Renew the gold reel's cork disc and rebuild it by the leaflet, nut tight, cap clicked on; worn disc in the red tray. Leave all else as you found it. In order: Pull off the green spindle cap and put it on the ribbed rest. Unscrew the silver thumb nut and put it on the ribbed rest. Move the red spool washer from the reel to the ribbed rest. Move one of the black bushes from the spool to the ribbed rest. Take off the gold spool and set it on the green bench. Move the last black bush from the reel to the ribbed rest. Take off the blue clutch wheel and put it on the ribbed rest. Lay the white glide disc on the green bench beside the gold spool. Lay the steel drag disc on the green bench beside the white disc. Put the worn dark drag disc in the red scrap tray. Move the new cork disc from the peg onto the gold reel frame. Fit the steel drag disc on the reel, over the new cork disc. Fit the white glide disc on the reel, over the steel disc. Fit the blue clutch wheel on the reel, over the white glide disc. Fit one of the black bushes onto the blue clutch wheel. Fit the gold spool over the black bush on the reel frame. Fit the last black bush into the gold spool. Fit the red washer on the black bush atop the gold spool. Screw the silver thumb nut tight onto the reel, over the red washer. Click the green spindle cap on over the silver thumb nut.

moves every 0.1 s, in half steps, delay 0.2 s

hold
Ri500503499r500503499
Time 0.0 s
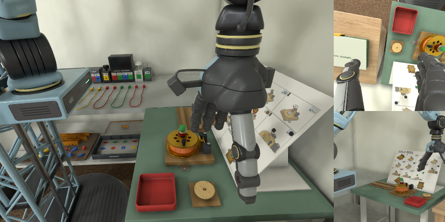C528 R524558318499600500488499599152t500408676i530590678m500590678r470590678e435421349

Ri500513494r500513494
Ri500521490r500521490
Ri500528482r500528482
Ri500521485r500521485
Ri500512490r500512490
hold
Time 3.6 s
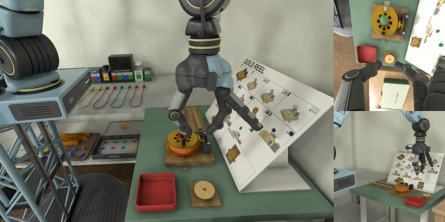C528 R516561342500600500600500501025t500470675i530623658m500518676r470623658e438413375

R494502521500540500500t500517495i500496504m500478491r500496504
R494504521500540500500t500501500i500499500m500503501r500499500
R494504521500538500500i500501499r500501499
R494502519502538499500
R494502521502540499500i500503497r500503497
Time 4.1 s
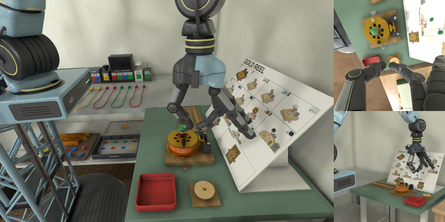C528 R515562347500600499594500466018t500476674i530620661m500518676r470620661e438413380

R494502521500540500500i500504496r500504496
R494502521500540500500i500504496r500504496
R494502521500540500500i500505496r500505496
R494502519500540500500
R494502519501540502500i500504496r500504496
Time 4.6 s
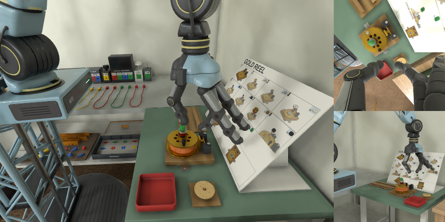C528 R514563352500600500576499436029t500472675i530621660m500525678r470621660e438412385

R494502521503538501500i500501499r500501499
R494504521502538499500
R493502521500540500500
R494502521500540500500
R494502521500540500500
